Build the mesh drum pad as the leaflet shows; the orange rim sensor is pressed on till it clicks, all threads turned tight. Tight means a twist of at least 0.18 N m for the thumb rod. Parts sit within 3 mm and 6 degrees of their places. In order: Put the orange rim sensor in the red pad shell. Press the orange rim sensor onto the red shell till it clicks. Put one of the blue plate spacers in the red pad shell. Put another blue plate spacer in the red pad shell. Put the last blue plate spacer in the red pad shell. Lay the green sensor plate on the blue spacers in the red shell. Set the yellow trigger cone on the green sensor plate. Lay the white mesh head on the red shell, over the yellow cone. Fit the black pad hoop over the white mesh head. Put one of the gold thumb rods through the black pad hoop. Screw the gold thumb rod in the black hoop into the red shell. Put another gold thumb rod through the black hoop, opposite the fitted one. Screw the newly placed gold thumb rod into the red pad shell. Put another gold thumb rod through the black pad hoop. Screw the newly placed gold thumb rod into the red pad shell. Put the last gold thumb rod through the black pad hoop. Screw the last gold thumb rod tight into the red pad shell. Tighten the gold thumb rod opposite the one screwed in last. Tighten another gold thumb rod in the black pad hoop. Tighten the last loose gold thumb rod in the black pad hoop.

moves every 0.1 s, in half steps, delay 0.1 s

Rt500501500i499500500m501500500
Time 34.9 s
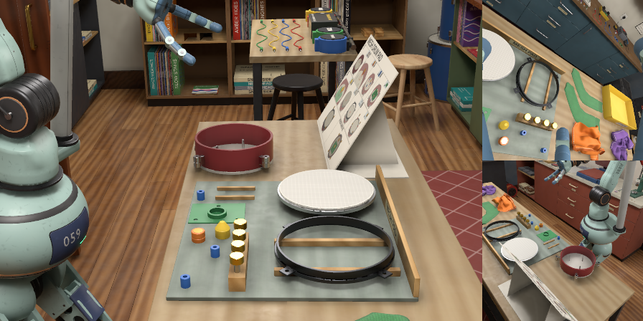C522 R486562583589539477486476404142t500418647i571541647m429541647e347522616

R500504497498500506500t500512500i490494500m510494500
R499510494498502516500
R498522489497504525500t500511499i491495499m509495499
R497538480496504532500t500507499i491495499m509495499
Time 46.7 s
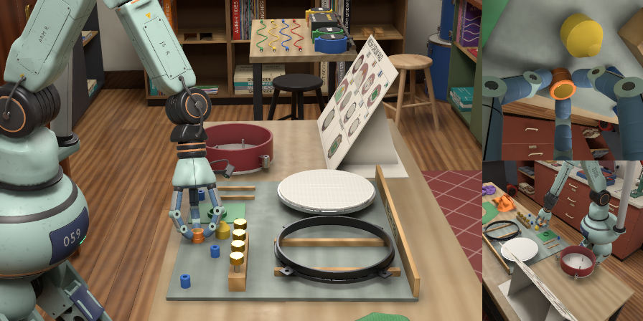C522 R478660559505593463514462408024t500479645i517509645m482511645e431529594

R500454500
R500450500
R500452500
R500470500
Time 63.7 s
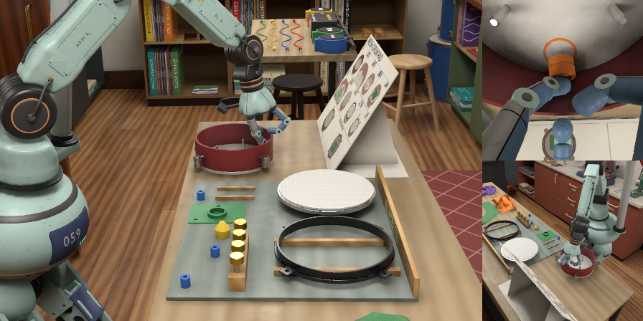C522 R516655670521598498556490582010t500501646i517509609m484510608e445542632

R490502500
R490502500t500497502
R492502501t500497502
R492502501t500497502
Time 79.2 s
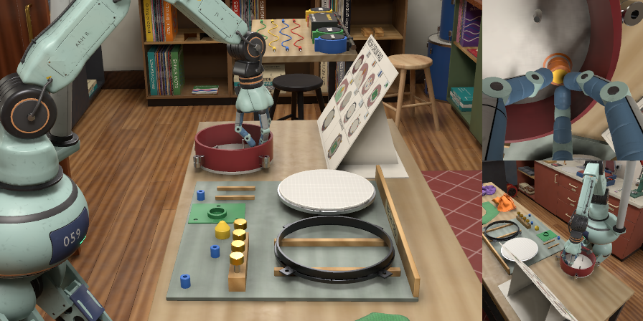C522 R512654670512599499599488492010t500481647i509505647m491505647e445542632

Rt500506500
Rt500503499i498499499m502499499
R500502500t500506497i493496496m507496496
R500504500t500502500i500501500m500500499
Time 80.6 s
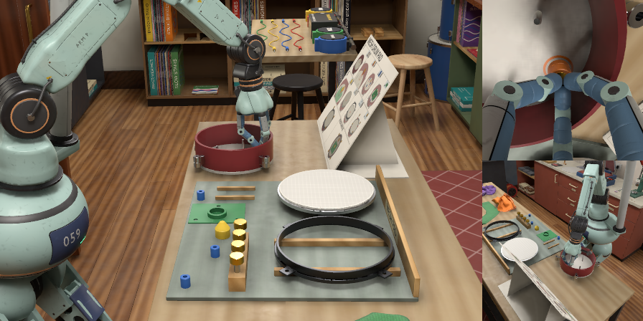C522 R511655670512599499599488492003t500491646i509505646m491505647e446543632

R503526500
R503530500t500498502m500499500
R503532500t500497502
R503534500
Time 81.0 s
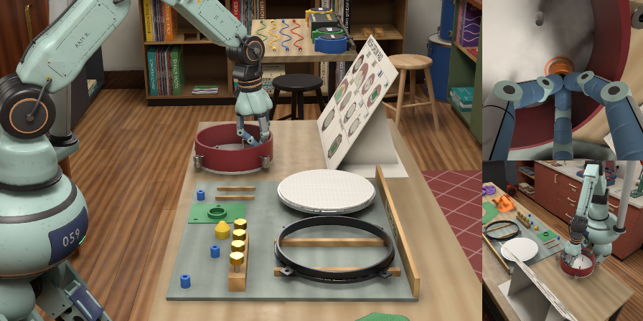C522 R511656670512599499599488492003t500492645i509505646m491506646e446543632

Rt500500501i497498498m503497498
R504536501t500504499i492495496m508494496
Rt500507496i487492492m513492492
R506536499t500506497m512492493
hold
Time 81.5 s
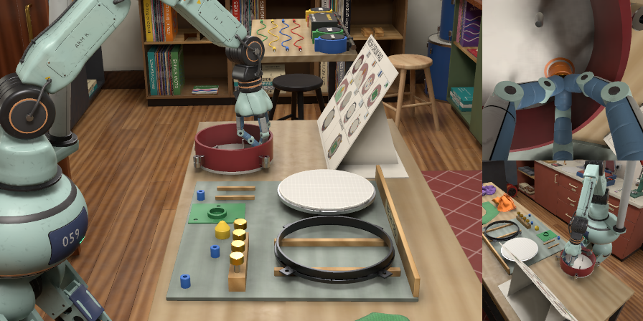C522 R511656670512599499599488492000t500494644i507504645m493504645e446543632

R501534498
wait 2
R503514500m510494494
R503490500t500501500i494497497m505497497
R503460500t500494502i502501501m497501501
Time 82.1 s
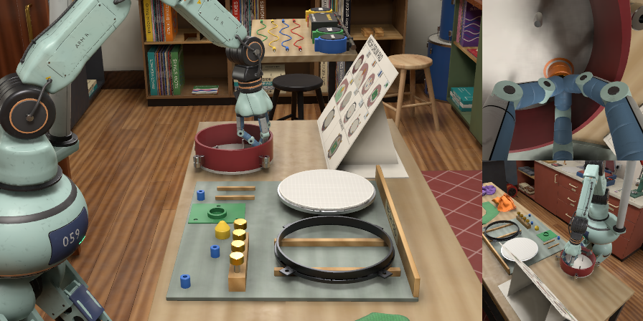C522 R511656670512599500599488492000t500494643i506504644m494504644e446543632

R500432500t500491502i507504502m493504502
R500424500t500492502i507504502m493504502
R502436501
R502462501
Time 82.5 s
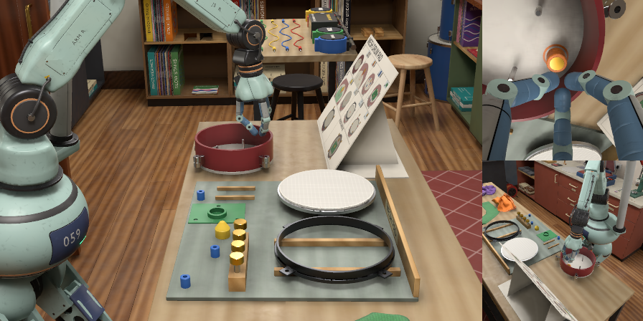C522 R512644670512599499599488492010t500486646i511506646m489506646e442538630

R500486500
hold
hold
R493502490503496492500t500494500i505503500m495503500
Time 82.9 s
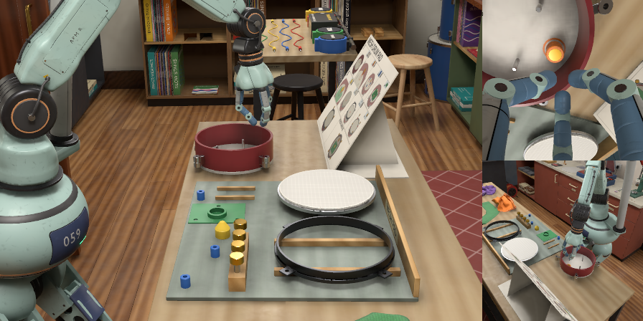C522 R512639670512599499599488492015t500484646i514508647m486508647e440537629

R485500477508490486500
R473498455511484478500
R463498438512482474500
R454500424509480472500
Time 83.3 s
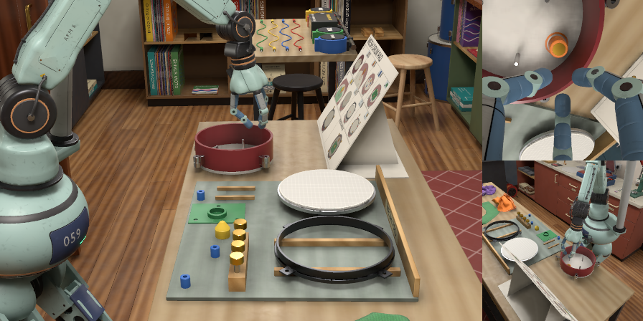C522 R509640665521598505598479498025t500479646i518510647m482510647e434531624

R447500417505480474500
R447502414498480479500
R446504411492482484500
R446506408488482493500
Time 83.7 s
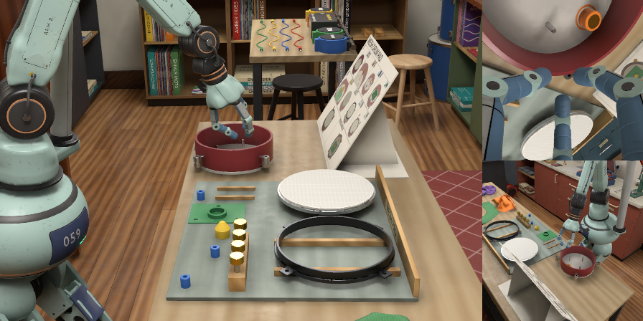C522 R499640647538591514591460511027t500478646i518511647m481511647e420522612

R447508407484482501500
R450510406484482508500
R451512407484482515500
R451520407486480522500
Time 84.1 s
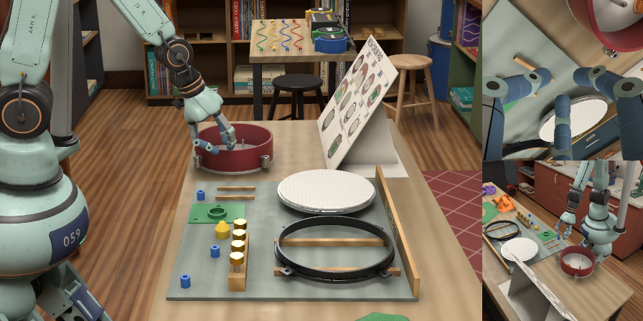C522 R488642628538592511588460527027t500478646i518511647m481511647e410519606

R454526414491478526500
R466532435496480522500
R480532460499484514500
R490522480
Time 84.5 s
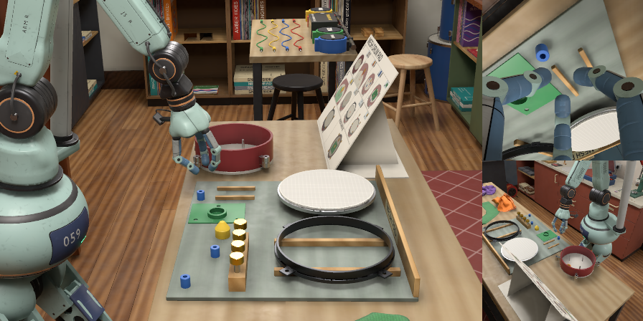C522 R478647610522597510587476543027t500478646i518511647m481511647e410519603

R498508493498498503500
hold
hold
R496528505
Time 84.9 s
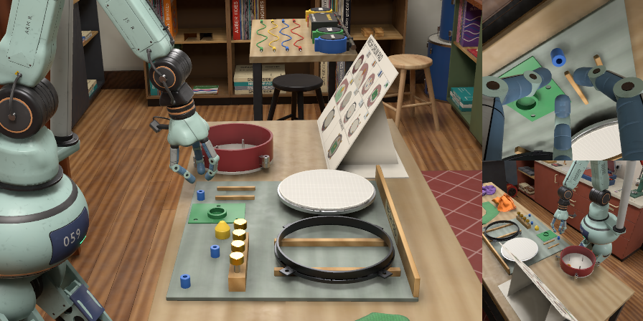C522 R477650608519598510586479547027t500478646i518511647m481511647e413520603

R494552508
R495556506
R499542502
R498524499
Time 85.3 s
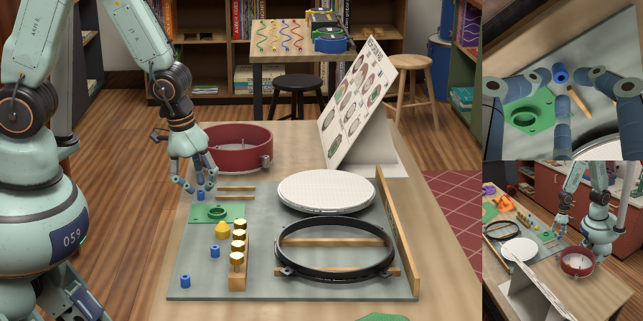C522 R476658609518598510586479547027t500478646i518511647m481511647e420523602

hold
R499500502
hold
Rt500505500i495497500m504497500
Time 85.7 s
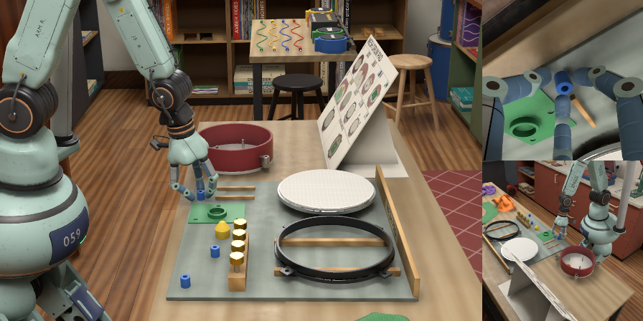C522 R476661609519598510586479547027t500478646i518511647m481511647e423524602

hold
Rm504497500
Rt500505500i495497500m505498500
Rt500504500i495497500m505498500
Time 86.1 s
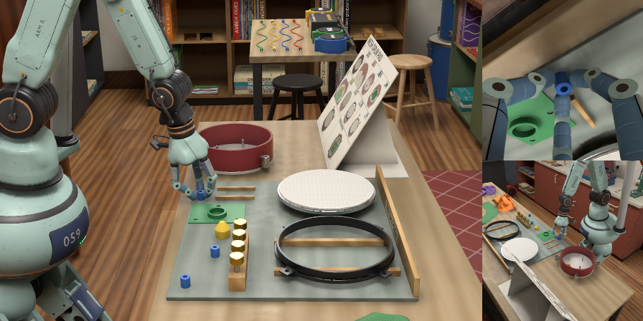C522 R476661609519598510586479547018t500483646i514508647m485508647e423524602

Rt500505500i495497500m505498500
Rt500502499i496498498m504498498
Rt500505497i492496495m508495495
Rt500507496i489494493m511493493
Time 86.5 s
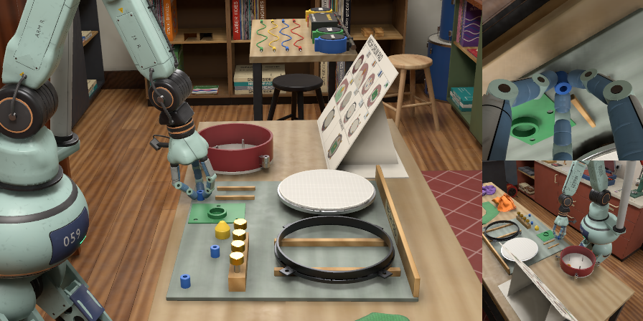C522 R476661609519598510586479547014t500485647i513507648m486508648e423524602

Rm510494494
hold
Rm510495495
Ri491496495
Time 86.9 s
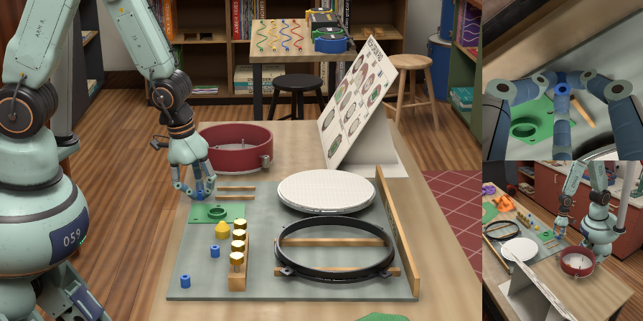C522 R476661609519598510586479547012t500486646i512506647m487507647e423524602

R500490500
R500480500
R500466500
R502454501
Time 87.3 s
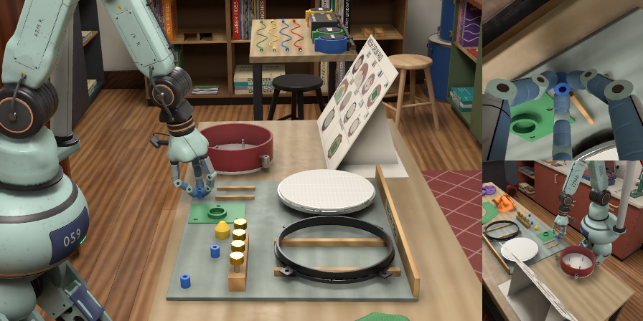C522 R476659609519598510586479547012t500486646i512506646m487507647e421523602

R502448501
R502452501
R501470498
R501490498
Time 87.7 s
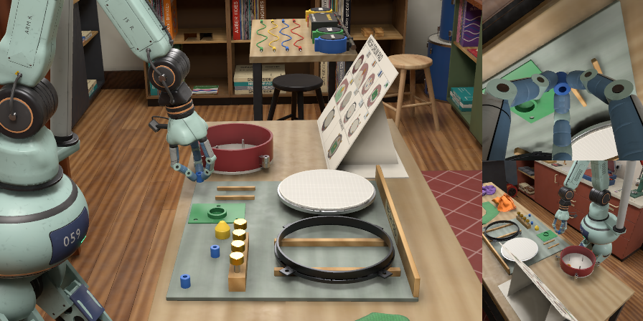C522 R476649609519598510586479547012t500486646i512506646m487507647e411519603

hold
hold
R516488512504494495500
R537474524507490488500
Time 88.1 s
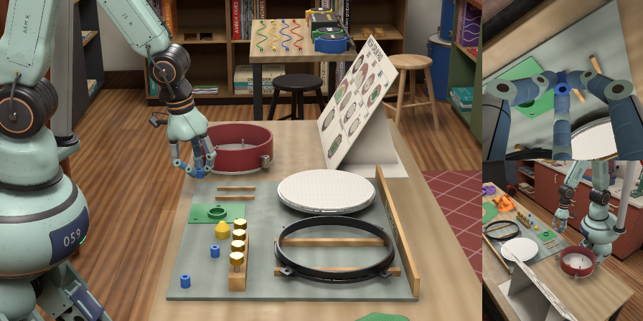C522 R476647609518598510586479547012t500486646i512506646m487507647e410519603

R560472539509486482500
R577476551508484479500
R586478558509484477500
R586482558508486479500
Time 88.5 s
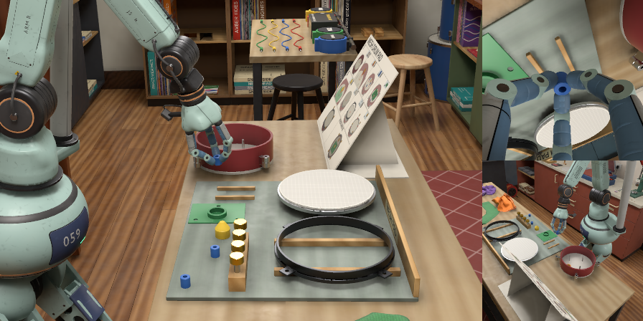C522 R488642617529594517578467553012t500486646i512506646m487507647e412519604

R588484560507486478500
R588486560507486478500
R588488560508486476500
R583490556506486475500
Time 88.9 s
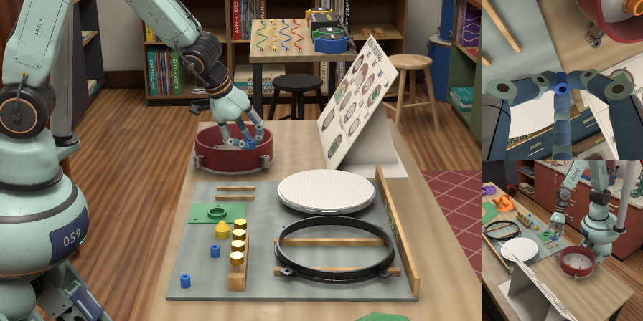C522 R507638631540588526565452559012t500486646i512506646m487507647e421523606

R564492542505488476500
R541496528504490481500
R521498513
hold
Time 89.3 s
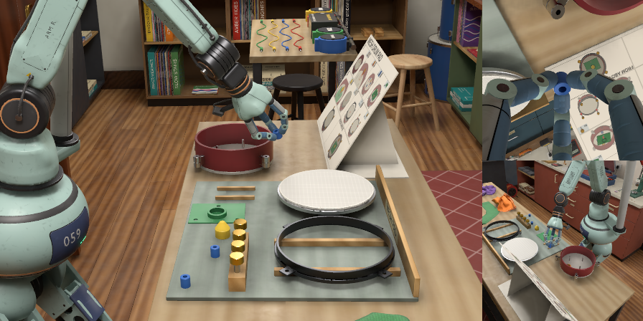C522 R521636641551579534551440562012t500486646i512506646m487507647e428526608

hold
R500498500
hold
hold
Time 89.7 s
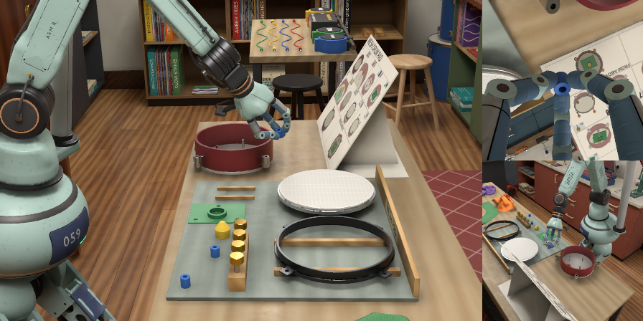C522 R522636641552578535550439562012t500486646i512506646m487507647e429527608

hold
B499503500
B497509500
B495516500
B493523499
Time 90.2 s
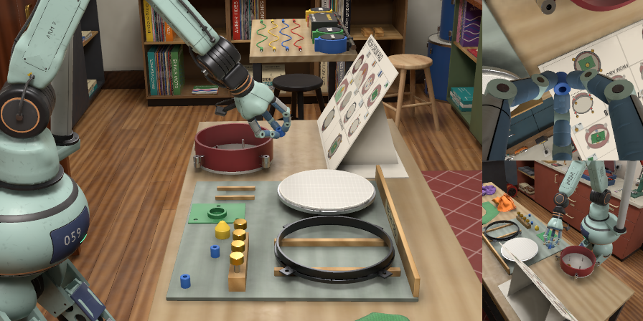C522 R522635643552578535550439561012t500486646i512506646m487507647e429527609

B491527499
B490531499
B489533499
B489534499
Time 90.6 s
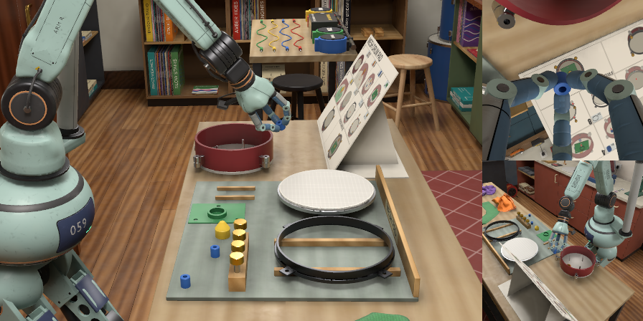C522 R523635656552578535550439561012t500486646i512506646m487507647e430527621

B489534499
B489533500
B491530500
B492525499
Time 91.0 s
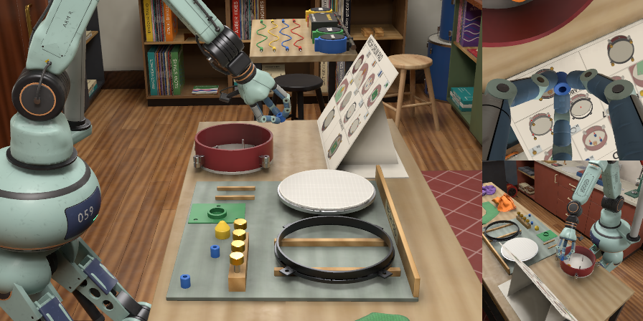C522 R524636672553578535550439561012t500486646i512506646m487507647e431527637

B494520499
Rt500507496i491497496 B495514500
B497508500
hold
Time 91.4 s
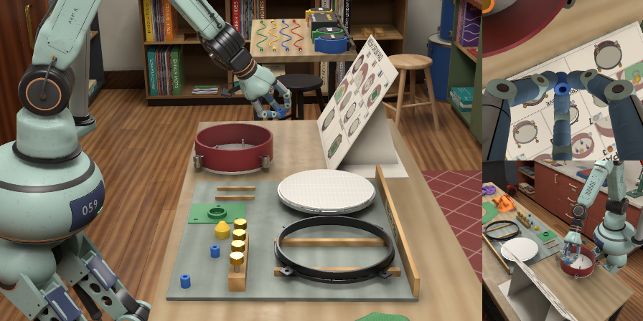C522 R525636680553578534550439561012t500486646i512507647m487507647e431527646

hold
hold
hold
hold
